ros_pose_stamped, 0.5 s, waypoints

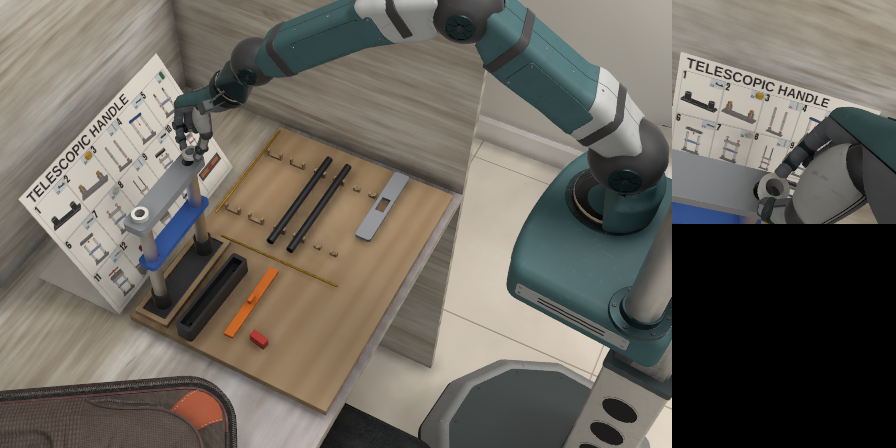R 713 250 313, -5 36 -93, 98 -17 -12, 11, tips 15 29 124, 15 66 125, 6 45 62. Base. Camera -82 989 1456, 34 -51 -79, -83 -56 1
pose: {position: {x: 0.7127, y: 0.2496, z: 0.3132}, orientation: {x: -0.761, y: -0.623, z: -0.095, w: 0.157}}
gripper: {position: 0.0114}
thumb: {thumb_x: 0.0152, thumb_y: 0.0289, thumb_z: 0.1239}
index: {index_x: 0.0153, index_y: 0.0657, index_z: 0.1247}
middle: {middle_x: 0.0065, middle_y: 0.0448, middle_z: 0.0623}
base: {forward: 0.0000, left: 0.0000, turn_left: 0.000}

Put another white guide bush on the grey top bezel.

pose: {position: {x: 0.7184, y: 0.2573, z: 0.3041}, orientation: {x: -0.758, y: -0.626, z: -0.093, w: 0.158}}
gripper: {position: 0.0000}
thumb: {thumb_x: 0.0163, thumb_y: 0.0404, thumb_z: 0.1209}
index: {index_x: 0.0171, index_y: 0.0550, index_z: 0.1219}
middle: {middle_x: 0.0065, middle_y: 0.0443, middle_z: 0.0629}
base: {forward: -0.0001, left: 0.0000, turn_left: 0.000}
